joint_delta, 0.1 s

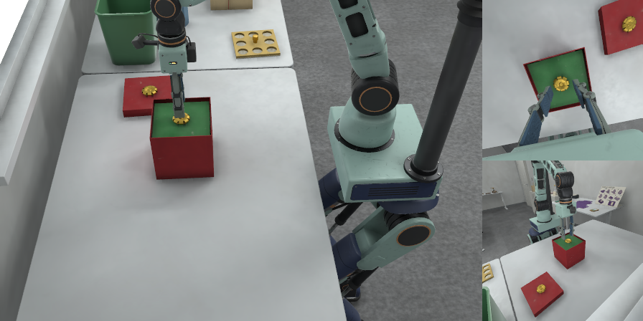R joints 10 18 2 101 -1 61 -9, 490 -69 994, 0 0 -100, 2 -100 0, 50. Torso joints 305. Base. Camera 385 997 1857, -3 -70 -71, -100 5 0

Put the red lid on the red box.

R524518491454503529467500
